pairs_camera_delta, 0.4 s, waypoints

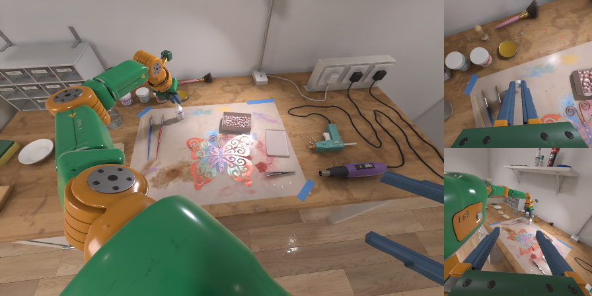R 208 76 219, -79 -34 51, 57 -72 40, 80. L -177 -182 667, 5 13 99, 99 11 -6, 11. Camera 547, 0 -56 -83

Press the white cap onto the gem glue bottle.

R: position x=-1 y=-2 z=+1 rotation rx=+0.0 ry=+0.1 rz=+0.0 | L: position x=-1 y=-1 z=+1 rotation rx=-0.1 ry=+0.0 rz=+0.0 grip=-11
